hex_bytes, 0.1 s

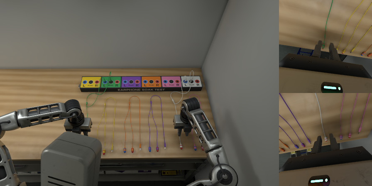R 221 915 390, 1 99 -17, 100 -1 2, 26. L -271 917 374, 0 99 -17, 100 0 -2, 26. Base. Camera 977, 1 82 57, 100 -1 0

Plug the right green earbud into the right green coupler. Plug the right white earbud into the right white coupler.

7917F286D7F576E7E9C3C78C7EB87A8197617ECC3C800800800
